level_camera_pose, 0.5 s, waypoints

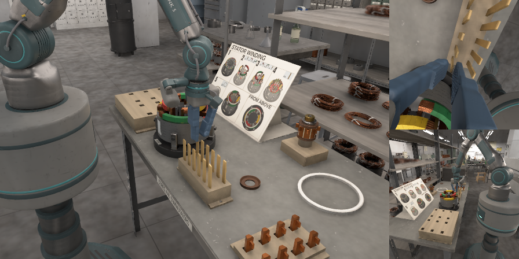R 6 445 814, -2 100 1, -89 -1 -46, 13. Base. Camera 567, 0 46 89, 100 0 0
R502611454498600501411499454013 B500500500

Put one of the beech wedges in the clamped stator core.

R502616454499600500411499453013 B500501500
